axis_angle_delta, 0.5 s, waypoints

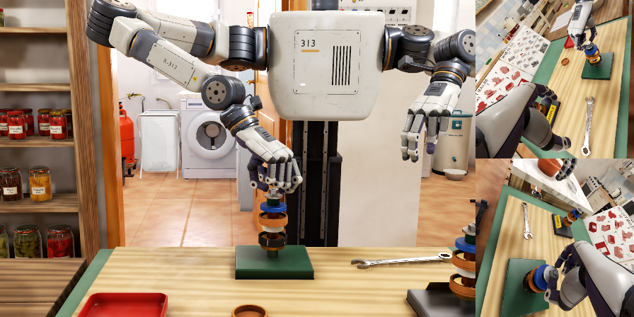R 442 -134 162, 0 -1 -100, 46 89 -1, 12, tips 18 28 107, 17 66 108, 6 43 74, -10 40 66, -22 39 60. L 404 157 245, 0 0 -100, -76 65 0, 77, tips 15 -1 124, 24 -92 125, 6 -93 125, -10 -40 66, -22 -39 60. Base. Camera 1378 -158 423, -98 -5 -20, -5 100 0

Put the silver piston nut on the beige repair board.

right position: -0.1 -0.2 0.0; rotation: 0.00 -0.01 -1.00 39.0; gripper: 1.2; thumb: 0.0 0.0 0.0; index: 0.0 0.0 0.0; middle: 0.0 0.0 0.0; ring: 0.0 0.0 0.0; little: 0.0 0.0 0.0
left position: 0.0 0.0 0.0; gripper: 7.7; thumb: 0.0 0.0 0.0; index: 0.0 0.0 0.0; middle: 0.0 0.0 0.0; ring: 0.0 0.0 0.0; little: 0.0 0.0 0.0
base: 0.0 0.0 0.0
